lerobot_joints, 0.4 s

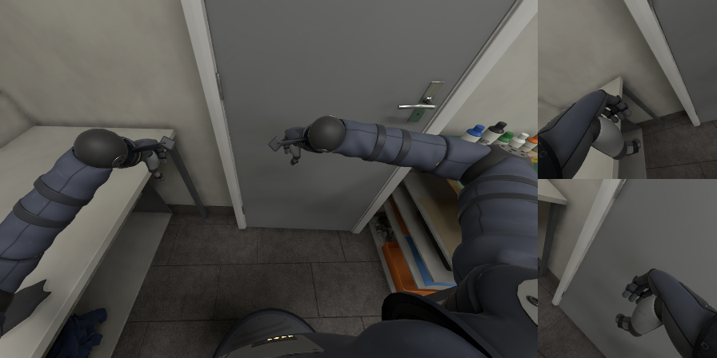R joints 74 56 -76 122 39 -76 69, 552 -199 514, 17 0 -99, 99 0 17, 31, tips 15 24 124, 21 70 125, 4 70 125, -12 70 121, -28 73 109. L joints 53 40 -45 112 34 -88 48, 590 189 518, 13 0 -99, -99 1 -13, 44, tips 15 -17 124, 21 -76 125, 4 -77 125, -12 -77 122, -28 -79 109. Torso joints 632. Base. Head -14 49. Camera 130 -19 923, 64 -16 -75, -25 -97 0
{"right_j1.pos": 74.0, "right_j2.pos": 55.7, "right_j3.pos": -76.2, "right_j4.pos": 122.4, "right_j5.pos": 39.5, "right_j6.pos": -75.9, "right_j7.pos": 68.8, "right_grip.pos": 32, "right_thumb_x.pos": 14.9, "right_thumb_y.pos": 23.9, "right_thumb_z.pos": 124.0, "right_index_x.pos": 20.7, "right_index_y.pos": 69.8, "right_index_z.pos": 125.2, "right_middle_x.pos": 3.8, "right_middle_y.pos": 70.0, "right_middle_z.pos": 125.1, "right_ring_x.pos": -12.5, "right_ring_y.pos": 70.2, "right_ring_z.pos": 121.4, "right_little_x.pos": -27.8, "right_little_y.pos": 72.8, "right_little_z.pos": 108.8, "left_j1.pos": 52.9, "left_j2.pos": 40.2, "left_j3.pos": -45.0, "left_j4.pos": 112.5, "left_j5.pos": 33.9, "left_j6.pos": -88.1, "left_j7.pos": 47.9, "left_grip.pos": 46, "left_thumb_x.pos": 14.9, "left_thumb_y.pos": -17.2, "left_thumb_z.pos": 124.3, "left_index_x.pos": 21.3, "left_index_y.pos": -75.8, "left_index_z.pos": 125.2, "left_middle_x.pos": 3.6, "left_middle_y.pos": -76.7, "left_middle_z.pos": 125.2, "left_ring_x.pos": -12.2, "left_ring_y.pos": -76.8, "left_ring_z.pos": 121.8, "left_little_x.pos": -27.9, "left_little_y.pos": -78.6, "left_little_z.pos": 109.0, "t1.pos": 632.3, "forward.pos": 0.0, "left.pos": 0.0, "turn_left.pos": 0.0, "pan.pos": -14.3, "tilt.pos": 48.7}

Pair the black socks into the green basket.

{"right_j1.pos": 74.0, "right_j2.pos": 55.5, "right_j3.pos": -76.2, "right_j4.pos": 122.3, "right_j5.pos": 39.4, "right_j6.pos": -75.9, "right_j7.pos": 68.8, "right_grip.pos": 32, "right_thumb_x.pos": 15.0, "right_thumb_y.pos": 23.7, "right_thumb_z.pos": 124.0, "right_index_x.pos": 20.7, "right_index_y.pos": 69.9, "right_index_z.pos": 125.2, "right_middle_x.pos": 3.8, "right_middle_y.pos": 70.0, "right_middle_z.pos": 125.1, "right_ring_x.pos": -12.5, "right_ring_y.pos": 70.3, "right_ring_z.pos": 121.3, "right_little_x.pos": -27.7, "right_little_y.pos": 72.9, "right_little_z.pos": 108.7, "left_j1.pos": 52.8, "left_j2.pos": 40.3, "left_j3.pos": -44.9, "left_j4.pos": 112.4, "left_j5.pos": 33.9, "left_j6.pos": -87.9, "left_j7.pos": 47.8, "left_grip.pos": 46, "left_thumb_x.pos": 14.9, "left_thumb_y.pos": -17.7, "left_thumb_z.pos": 124.3, "left_index_x.pos": 21.2, "left_index_y.pos": -75.3, "left_index_z.pos": 125.2, "left_middle_x.pos": 3.6, "left_middle_y.pos": -77.2, "left_middle_z.pos": 125.0, "left_ring_x.pos": -12.2, "left_ring_y.pos": -76.4, "left_ring_z.pos": 121.8, "left_little_x.pos": -27.9, "left_little_y.pos": -78.2, "left_little_z.pos": 109.0, "t1.pos": 632.3, "forward.pos": 5.1, "left.pos": 0.1, "turn_left.pos": 2.7, "pan.pos": -14.4, "tilt.pos": 48.7}
